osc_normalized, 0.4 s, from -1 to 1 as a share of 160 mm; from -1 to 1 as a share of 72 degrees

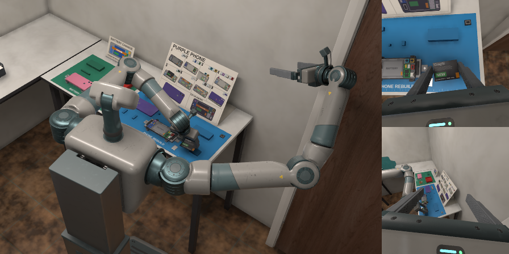R 591 -430 593, 44 78 -44, 83 -54 -13, 128. L 530 -77 46, 42 -2 -91, -3 -100 0, 75. Base. Camera -727 -650 1537, 64 29 -71, 46 -89 5

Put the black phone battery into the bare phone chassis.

[0.000, 0.005, 0.001, 0.000, 0.000, 0.000, -1.00, 0.119, 0.573, 0.020, 0.001, -0.001, -0.049, -0.09, 0.000, 0.000, 0.000]
